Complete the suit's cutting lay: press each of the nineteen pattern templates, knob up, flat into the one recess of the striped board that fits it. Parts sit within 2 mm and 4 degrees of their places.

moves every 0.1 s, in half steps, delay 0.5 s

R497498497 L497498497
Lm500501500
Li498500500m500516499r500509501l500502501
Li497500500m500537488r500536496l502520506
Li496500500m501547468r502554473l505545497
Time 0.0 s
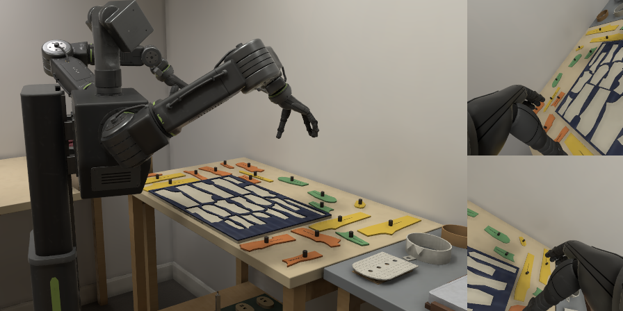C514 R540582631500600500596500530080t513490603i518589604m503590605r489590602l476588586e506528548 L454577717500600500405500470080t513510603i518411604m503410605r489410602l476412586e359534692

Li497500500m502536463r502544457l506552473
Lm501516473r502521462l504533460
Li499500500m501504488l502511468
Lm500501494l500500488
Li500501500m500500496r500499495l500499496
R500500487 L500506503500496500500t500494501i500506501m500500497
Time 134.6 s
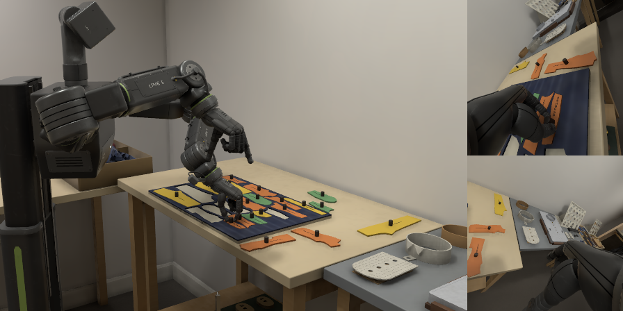C514 R494580555500600501597500475060t513489603i513588604m505537565r491533559l482533552e418547507 L495642623503600498402503519002t513472604i513450605m506463561r492466554l482467549e466574700

Ri500493499 L497484503t500503500i500497500
Rt500503498i500490499 L497472505t500506500i499494500m500500501
Rt500507499i500489500 L497450521500498500500t500506500i499493500r500500501l500500501e498454517
Rt500510500i500495500 L496432545500494500500t500505500e491424533
Rt500511500i500496500 L492424582501486502500e479400556
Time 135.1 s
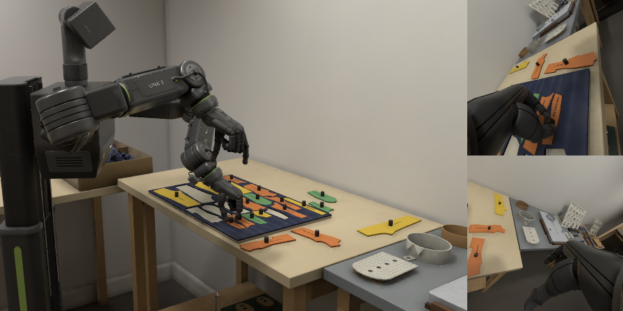C514 R494580555500600501597500475041t513502606i513574606m505536563r491534555l482533550e418547507 L495642623503600498402503519004t512473604i513449606m506463561r492466554l482467549e466574700

R498500504t500503500i500499500 L488426614501480502500m500500501r500500501e463406580
R503512513500504500500t500506499i500490498m500500499r500500499l500500499 L486426634501478502500e445420603
R510530525500508500500t499501500i499498500r501500500l500500499 L487424641500476503500e430440613
R524554542500512500500t500504500i500499500r500500501l501500500 L488418642501476504500e417450613
R536576556500516500500t500508499i500495499r500500499l501500500 L487412641503476503500e405446605
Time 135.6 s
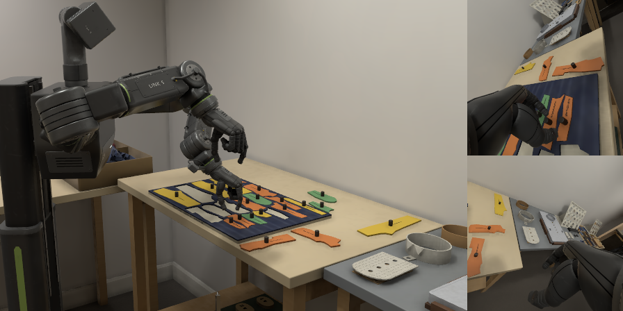C514 R494580555500600501597500475028t513510605i513563605m505536563r491534555l482533550e418547507 L494634626503600498402503517014t512479604i512442606m506463562r492466554l482467549e466567704

R543596568499520498500t502520495i503481495m500500498r500500498l500500498 L485408642503476503500e391444598
R547608575499524498500t500502500i500499500m500500501r500500499l499500500 L485404642501476502500e382460593
R548612580500526497500t499495501i499507502r500500501l500500501 L485404642500476503500e378484588
R549614581500526497500 L484406641503476503500e383504578
R549616581500524497500 L487412641503476503500e393520565
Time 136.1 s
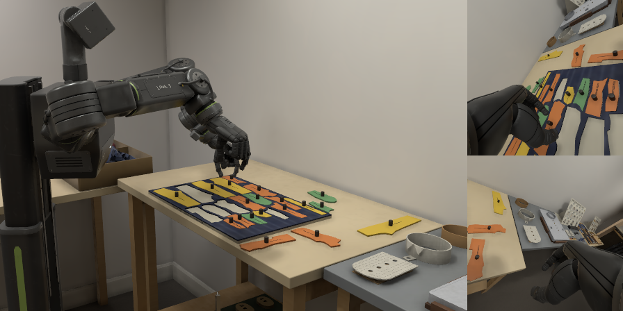C514 R496585558499600501596501471018t513517604i513559605m505536562r492534555l482533550e422544509 L492617654502600498400502501015t512480604i512441606m506463563r492466555l482467550e453550726

R549616579502524499500 L486420636503476503500e401518550
R544606572502522499500 L487432625503478503500e416514536
R538590562500520497500 L488442608501482502500
R526568544500514497500 L491458580501486502500
R515546527 L492472553501490502500e471502509
